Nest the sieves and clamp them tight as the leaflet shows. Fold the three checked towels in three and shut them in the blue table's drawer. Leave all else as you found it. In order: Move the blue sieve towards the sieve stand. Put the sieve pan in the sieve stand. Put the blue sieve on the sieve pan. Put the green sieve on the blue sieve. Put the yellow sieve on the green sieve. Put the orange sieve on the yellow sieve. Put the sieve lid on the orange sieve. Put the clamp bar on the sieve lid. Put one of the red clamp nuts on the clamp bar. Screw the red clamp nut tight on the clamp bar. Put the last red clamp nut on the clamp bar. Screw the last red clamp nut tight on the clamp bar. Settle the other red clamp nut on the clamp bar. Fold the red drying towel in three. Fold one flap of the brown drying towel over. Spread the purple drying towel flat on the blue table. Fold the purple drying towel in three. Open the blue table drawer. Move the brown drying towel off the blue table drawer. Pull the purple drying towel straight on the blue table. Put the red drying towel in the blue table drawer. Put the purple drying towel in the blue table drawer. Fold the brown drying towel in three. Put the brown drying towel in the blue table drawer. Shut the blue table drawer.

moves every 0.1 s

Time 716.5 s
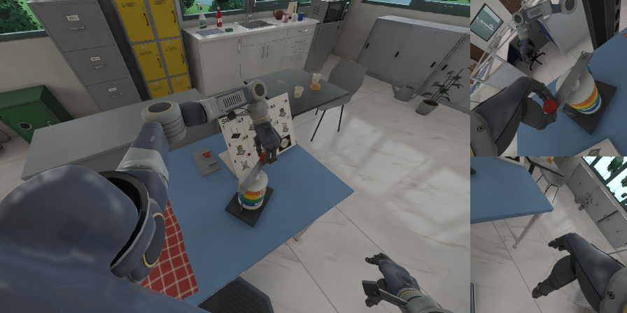C548 R599653268500600500549500587096t515488623i521602625m504607625r488607622l472605602e525631214 L528624360501600499454501589023t515472624i523434625m506432625r490457556l478458551e457570343 E530548

L501500500501523501500
L501499500501520501500
L500499500500515500500
L501499500500509500500
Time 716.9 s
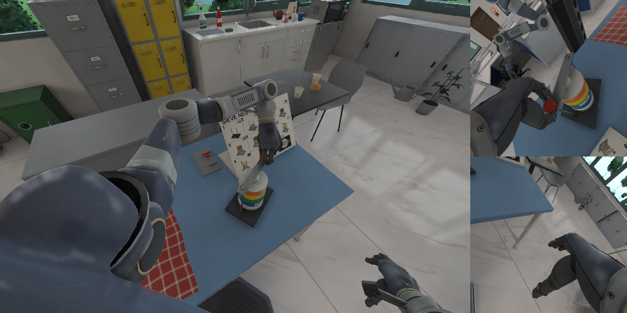C548 R599653268500600500549500587096t515488623i521602625m504607625r488607622l472605602e525630214 L528624360500600499481501598023t514472623i523434625m506432625r490457556l478458551e466568343 E530548

hold
L500499500501502501500
hold
hold
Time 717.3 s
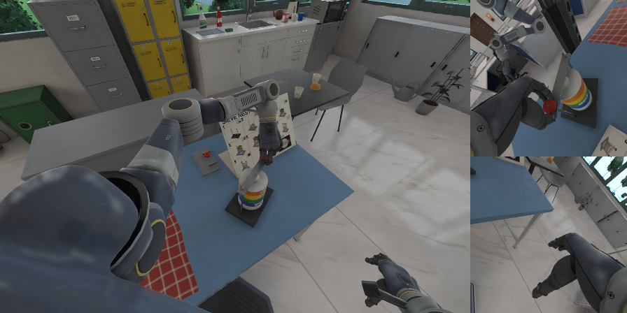C548 R599653268500600500549500587096t515488623i521602625m504607625r488607622l472605602e525630214 L528624360500600500486500599023t514471623i523434625m506432625r490457556l478458551e468568343 E530548

Lt499488497i499507498m500508497
Lt500496499i500502499m500503499
Lt500501500i500499500m500499500
Lt500502500i500498500m500498500
Lt499503500i500497500m500497500
Lt500504500i500497500m500497500
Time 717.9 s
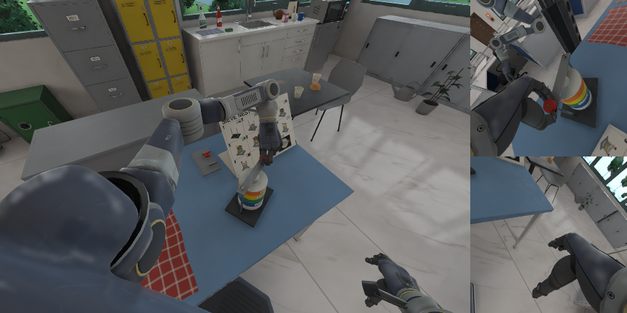C548 R599653268500600500549500587096t515488623i521602625m504607625r488607622l472605602e524630214 L528624361500600500485500599029t514474624i524431625m506429625r490457556l478458551e468568343 E530548

Lt500507500i500493500m500495500r500502503l500501504
L500500498t501506501i500495500m500497500r500501503l500501503
Lr500502506l501502506
Lt500502500r500501504l500501503
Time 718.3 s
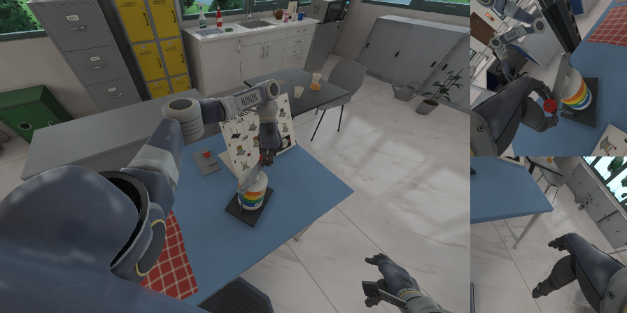C548 R599653268500600500549500587096t515488623i521602625m504607625r488607622l472605602e524630213 L528624361500600500485500599041t515481624i524425625m506425625r490459560l478460555e468568342 E530548

Lt500501500l500500503
Lr500500502l500500502
Lr500500502
Lr500500502
Lr500500502l501500501
L500499499500499500500
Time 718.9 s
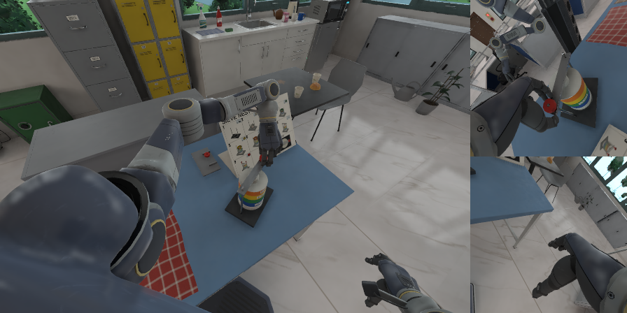C548 R599653268500600500549500587096t515488623i521602625m504607625r488607622l472605602e524630213 L528624360500600500485500599042t515482624i524425625m506425625r490459565l478461559e468568342 E530548

L500499499500495500500
L499499498500490500500
L499499498500481500500e478501500
L499499499500471500500
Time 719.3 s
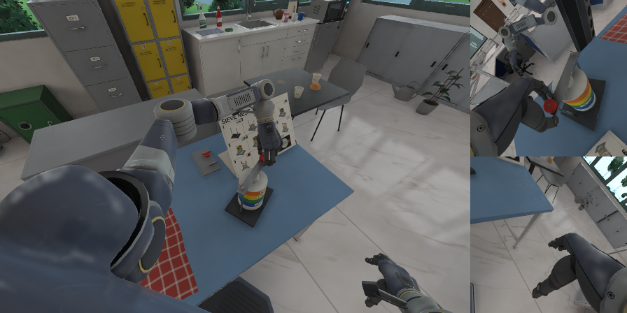C548 R599653268500600500549500587096t515488623i521602625m504607625r488607622l472605602e524630213 L528624360499600500469500595042t515482624i524425625m506425625r490459566l479461559e463568343 E530548

L498499499500464500500
L499500498500460499500e454504494
L499499498501457499500
L499499497500457500500
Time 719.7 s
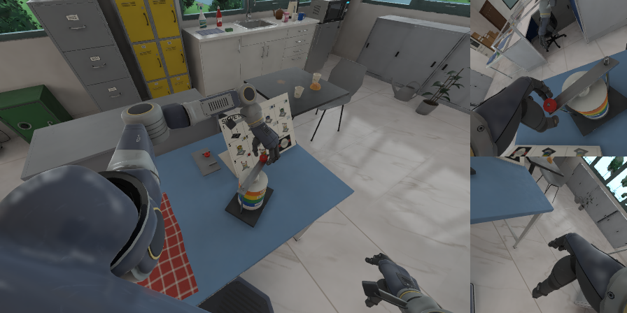C548 R599653268500600500549500587096t515488623i521602625m504607625r488607622l472605602e525630213 L527624360500600500417500555042t515482624i524425625m506425625r490459566l479461559e444570340 E530548

L500499497500457500500e463494489
L501499498500457500500
L501499498500457500500e477478492
L502499498500459499500e487463495
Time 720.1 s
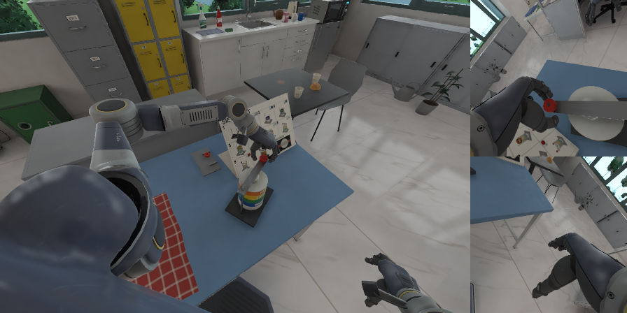C548 R599654268500600500549500587096t515488623i521602625m504607625r488607622l472605602e525631213 L528624360499600500400499495042t515482624i524425625m506425625r490459566l479461559e430565336 E530548

L501499498500463499500e497453497
L501499498500468500500
L502499498500471500500e512472501
L502499498500469500500e510490503
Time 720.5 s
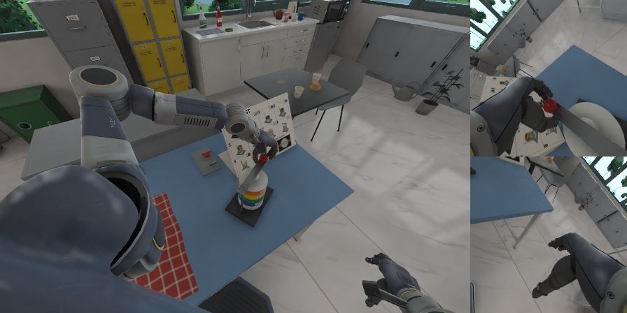C548 R599653268500600500549500587096t515488623i521602625m504607625r488607622l472605602e525631214 L528624360499600500411499455042t515482624i524425625m506425625r490459566l479461559e432547336 E530548

L501499498500467500500
L501499499500465499500
L501498500500461499500e525503509
L502499500500457500500
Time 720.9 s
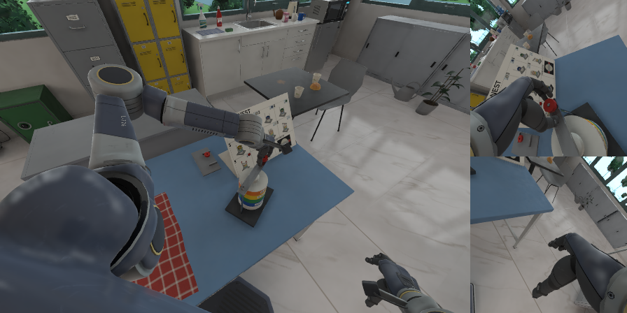C548 R599653268500600500549500587096t515488623i521602625m504607625r488607622l472605602e525630214 L528624359500600499453499412042t515482624i524425625m506425625r490459566l479461559e439547338 E530548

L502499500501456500500e541504511
L501499499501456501500
L501499499500457501500e544507507
L501500499500458500500
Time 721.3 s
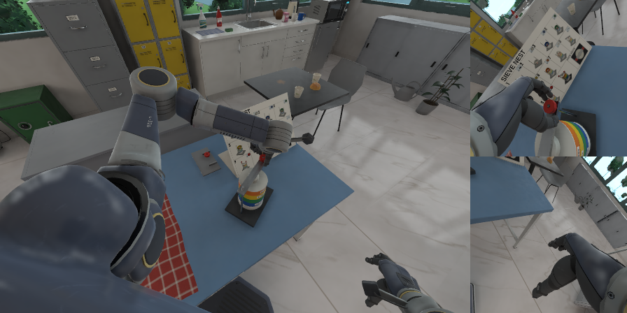C548 R599653268500600500549500587096t515488623i521602625m504607625r488607622l472605602e524631214 L529624360500600500516500401042t515482624i524425625m506425625r490459566l479461559e456550342 E530548

L500500499500462500500e535510502
L499500499499469501500
L500500499499479501500
L500500499500489500500
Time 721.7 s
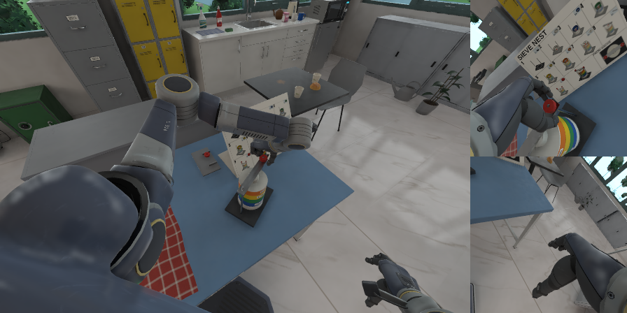C548 R599653268500600500549500587096t515488623i521602625m504607625r488607622l472605602e524630213 L529624360500600499553500415042t515482624i524425625m506425625r490459566l479461559e467554343 E530548

L499499499500495500500
L499499499
hold
hold
Lt500493500i500506500m500507500
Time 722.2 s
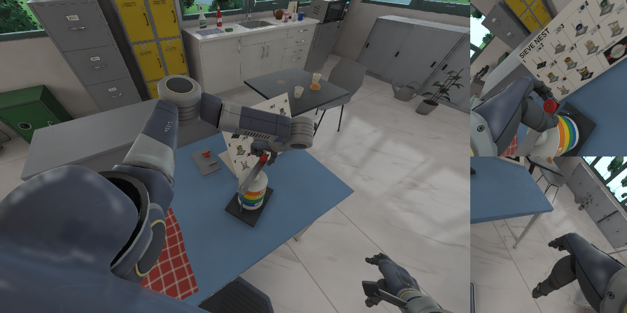C548 R599653268500600500549500587096t515488623i521602625m504607625r488607622l472605602e524630214 L529624360500600499556500417042t515482624i524425625m506425625r490459566l479461559e469555343 E530548

Lt500498500i500503500m500503500
Lt501493499i499503500m500503499r500500499
Lt500496500i500505500m500505500r500501500
Lm500505500
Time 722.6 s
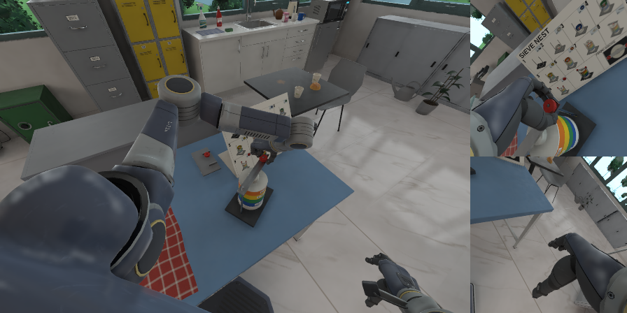C548 R599653268500600500549500587096t515488623i521602625m504607625r488607622l472605602e524630214 L529624360500600499556500417030t515475624i523430625m506430625r490460565l479461559e469555343 E530548

Lt500498500i500505500m500504500r500500501
Lt500499500i499500500m500499500
Lt500493499i499503499m500504499r500500499
Lt501486496i499507498m500508497r500500497l500500497
Lt501486496i500508498
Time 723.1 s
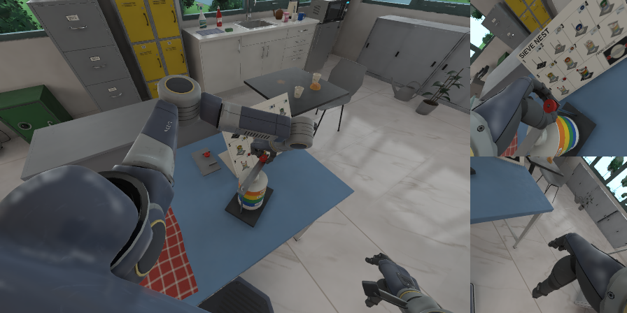C548 R599653268500600500549500587096t515488623i521602625m504607625r488607622l472605602e524630213 L529624360500600499556500417025t515472624i523433625m506432625r490460564l479461557e468555343 E530548

Lm500508497r500500497l501500497
Lt500488497r500500497l501499498
Ll501499498
Lr500500497l500500498
hold
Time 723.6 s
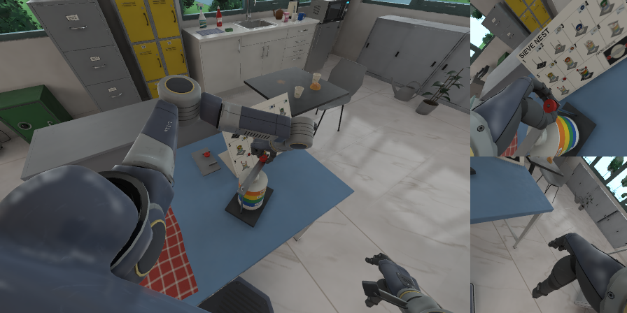C548 R599653268500600500549500587096t515488623i521602625m504607625r488607622l472605602e524630213 L529624360500600499556500417025t515472624i524433625m507432625r490460560l479460554e469555343 E530548

L500499499500502500500r500499497l500500498
L500499499500504500500
L500499499501508500500e495494500
L500499498501514500500r500499498l500499499
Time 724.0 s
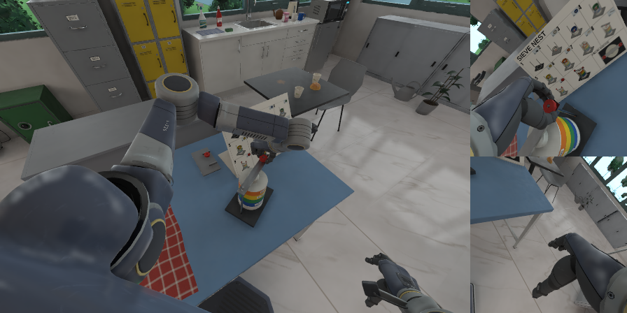C548 R599653268500600500549500587096t515488623i521602625m504607625r488607622l472605602e524631213 L529624360500600500548500412025t515472624i524434625m507432625r490459557l479460552e467554343 E530548

L499499498500519500500
L499499498500524500500
L499499498500526500500r499498499l500499499e476492499
L499499498500527499500t501488497
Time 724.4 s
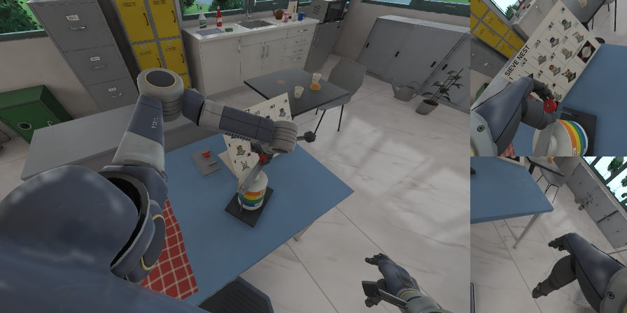C548 R599653268500600500549500587096t515488623i521602625m504607625r488607622l472605602e524630213 L529624360499600500513500401025t515472624i524434625m507432625r490457556l478458551e459551342 E530548

L499499498500527499500t501486496i499508498m499509497
L499499499500527500500t501484495i498509498m499510497e474495496
L499499499500527500500t501482495i498510498
L499499498500527500500
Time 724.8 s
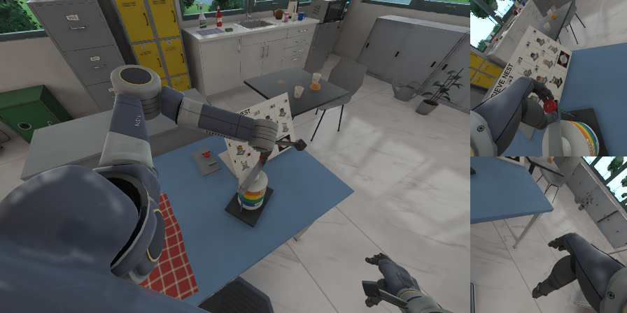C548 R599653268500600500549500587096t515488623i521602625m504607625r488607622l472605602e524630213 L528624359500600500473500404024t516472624i524434626m506433625r490457556l478458551e447549341 E530548

L499499499500526500500e475497494
L499499499500526499500i499510497
L499500499500527500500e479496493
L499500499499527500500
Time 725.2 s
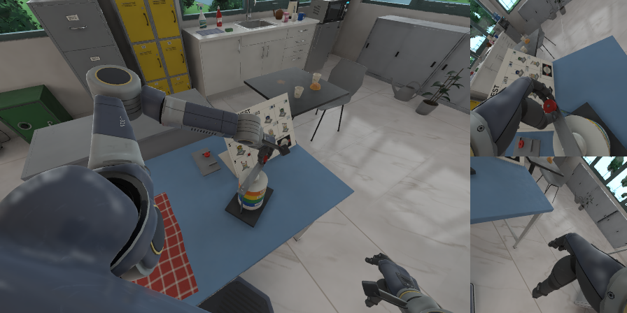C548 R599653268500600500549500587096t515488623i521602625m504607625r488607622l472605602e525630213 L528624359499600500437500423024t516472624i524434625m506433625r490457556l478458551e438548338 E530548

L498499499499527500500
L498500499500527500500e489499495
L499500499500525500500t500483495
L499499500500522499500
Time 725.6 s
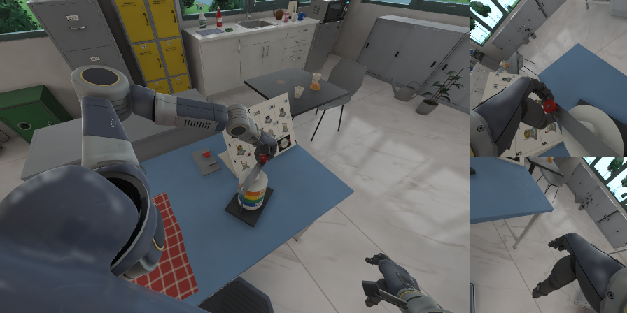C548 R599653268500600500549500587096t515488623i521602625m504607625r488607622l472605602e524630214 L528624359499600500412500452024t516472624i524434625m506433625r490457556l478458551e432547336 E530548

L499499500500519499500
L499499500500513500500t499485496i499508498m500509497
L499499500500508500500t499483495i499509498
hold
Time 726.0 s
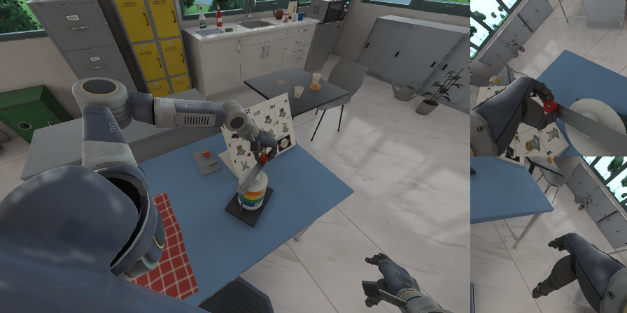C548 R599653268500600500549500587096t515488623i521602625m504607625r488607622l472605602e525630214 L528624360500600500405500468024t516472624i524434626m506433625r490457556l478458551e429553335 E530548

Li498509497
Lt499484495
hold
L499499499500501500500
L499499499500503500500t500482494m500510496e500501500
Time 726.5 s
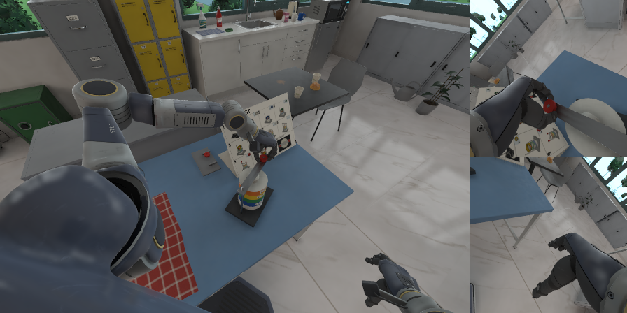C548 R599653268500600500549500587096t515488623i521602625m504607625r488607622l472605602e525630214 L528624359501600500405500470024t515472624i524434625m506433625r490457556l478458551e429553335 E530548

L499499500500507501500e501506501
L499499500500514501500i499510497
L499499500500519500500
L499499500500523500500e505522503
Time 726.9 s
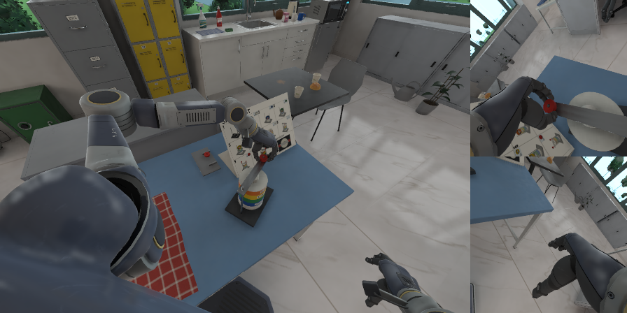C548 R599653268500600500549500587096t515488623i521602625m504607625r488607622l472605602e525631214 L528624360500600500400500491024t515472624i524434625m506433625r490457556l478458551e429559336 E530548

L499499500500526500500
L499499500500527500500
L499499500500526500500e516513506
L499499500500526500500
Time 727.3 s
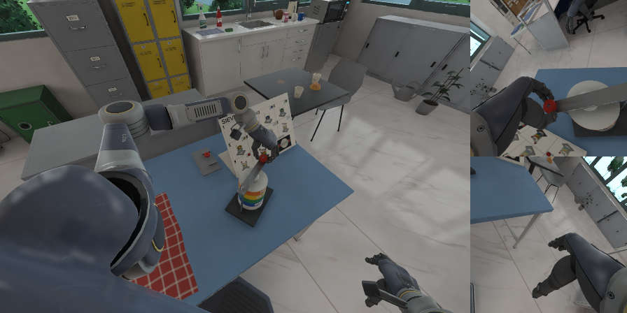C548 R599653268500600500549500587096t515488623i521602625m504607625r488607622l472605602e525630214 L528624360500600500405500530024t515472624i524434625m506433625r490457556l478458551e434567338 E530548

L499499500500527500500
L500499500500527500500
L500499500500527500500e526500507
L500499500500526500500
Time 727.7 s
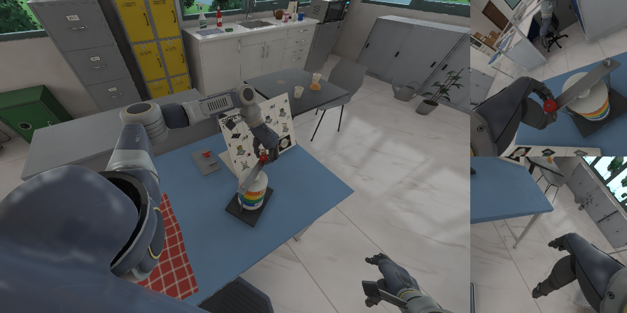C548 R599653268500600500549500587096t515488623i521602625m504607625r488607622l472605602e525630214 L528624360501600499424501565024t515472624i524434625m506433625r490457556l478458551e443569340 E530548

L500499500500526501500
L500499500501527501500
L500499500501527500500
L500499500500527500500e533494503
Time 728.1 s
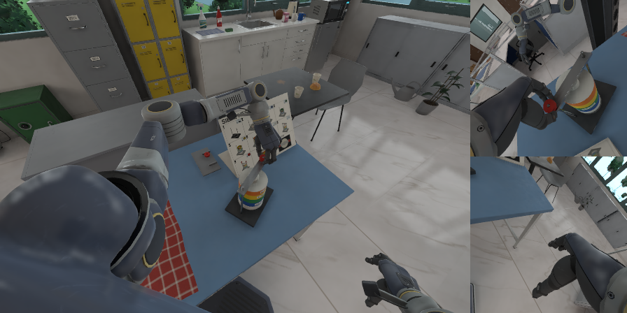C548 R599653268500600500549500587096t515488623i521602625m504607625r488607622l472605602e524630214 L528624360501600500450501587024t515472624i524434625m506433625r490457556l478458551e455569343 E530548

L500499500500525501500
L500499500501523501500
L500499500500519500500
L500499500500513501500
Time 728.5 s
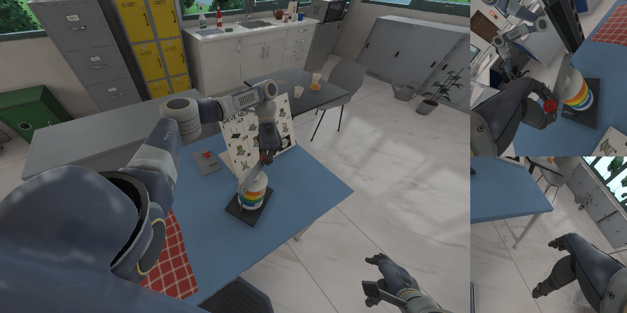C548 R599653268500600500549500587096t515488623i521602625m504607625r488607622l472605602e524630214 L528624360501600499482501598024t515472624i524434625m506432625r490457556l478458551e466568343 E530548

L500499500501508501500
hold
hold
Lt499486496i499509498m500509497
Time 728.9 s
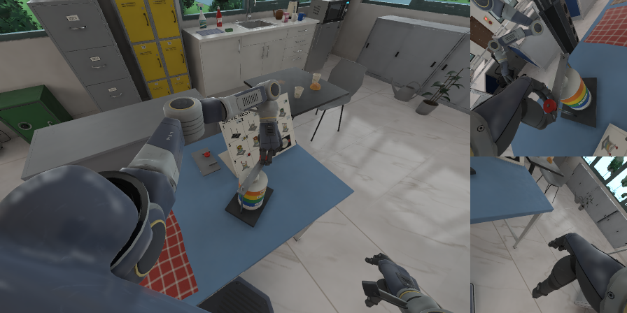C548 R599653268500600500549500587096t515488623i521602625m504607625r488607622l472605602e524630214 L528624361500600500489500599024t515472624i524434625m506432625r490457556l478458551e469567343 E530548

Lt500494499i499504499m500504499
Lt500501500i500499500m500499500
Lt500502500i500498500m500498500
L500499499t500503500i500497500m500498500
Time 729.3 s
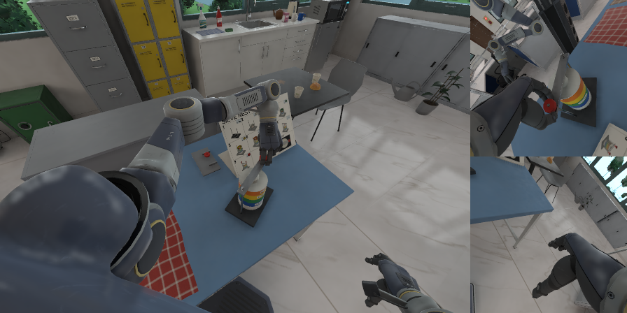C548 R599653268500600500549500587096t515488623i521602625m504607625r488607622l472605602e524630214 L528624361500600500489500599028t515473624i524431626m506430626r490457556l478458551e469567343 E530548

Lt500504500i500497500m500497500
L500499498500500500500t500507500i500494499m500494499r500502504l500501503
Li500495500m500496500r500501504
Lm500498500r500502507l501502505
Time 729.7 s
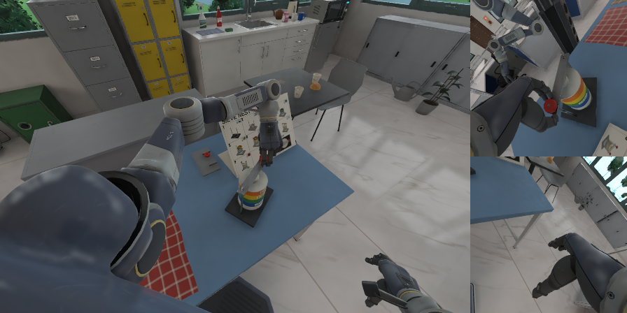C548 R599653268500600500549500587096t515488623i521602625m504607625r488607622l472605602e524630213 L528624360500600500489500599040t515480624i524425625m507424625r490458559l478459554e469567342 E530548

Li499499500r500500504l501501503
Lt500501501r500499503l500500503
Lr500500502l500500502
Lr500500502
Ll501500501
Lr500501501l501500501
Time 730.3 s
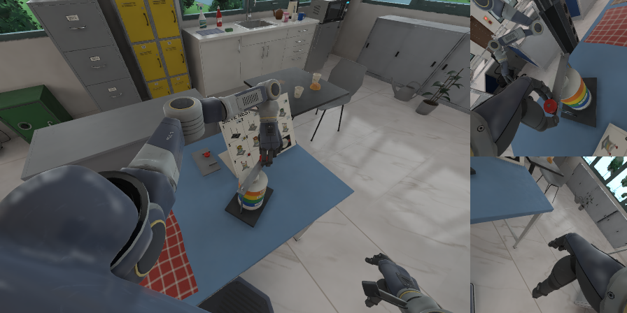C548 R599653268500600500549500587096t515488623i521602625m504607625r488607622l472605602e524630213 L528624360500600500489500599042t515481625i523425625m507424625r490459564l478460558e469567342 E530548

Lr500501501
Ll500501501
Lr500500501e503505500
Le502509499
L500500499500498500500
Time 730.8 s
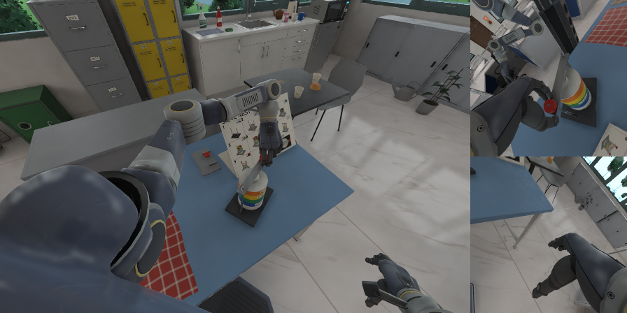C548 R599653268500600500549500587096t515488623i521602625m504607625r488607622l472605602e524630213 L528624360500600500488500599042t515481625i523425625m507424625r490459566l478461559e469569342 E530548

L500499499500494500500
L499499499500486500500
L499499498500476500500
L499500498500468500500
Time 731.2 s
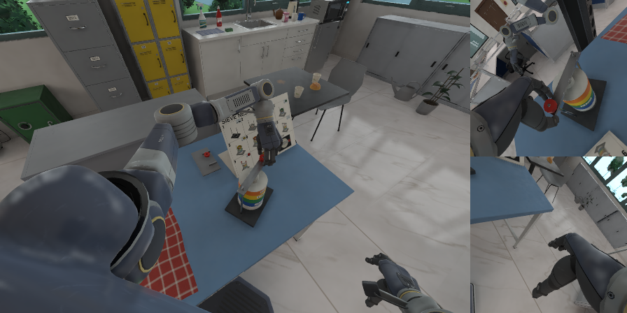C548 R599653268500600500549500587096t515488623i521602625m504607625r488607622l472605602e524630213 L528624360499600500462500593042t515481625i523425625m507424625r490459566l478461559e462571342 E530548

L498500498500461500500
L499499498500458500500
L500498498501457500500
L500499498500456500500
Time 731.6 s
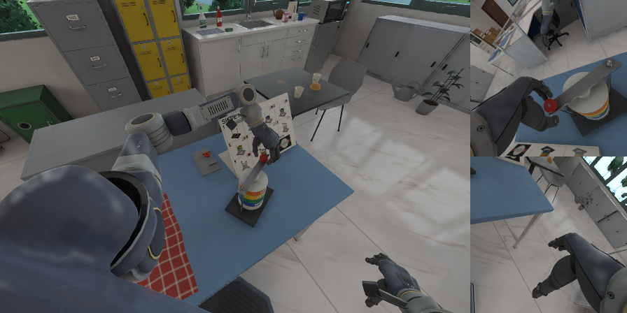C548 R599653268500600500549500587096t515488623i521602625m504607625r488607622l472605602e525630213 L528624360499600500415499552042t515481625i523425625m507424625r490459566l478461559e444577339 E530548

L500499498500456499500
L500499497500457499500e468498488
L501499497500458500500
L501499498500459500500
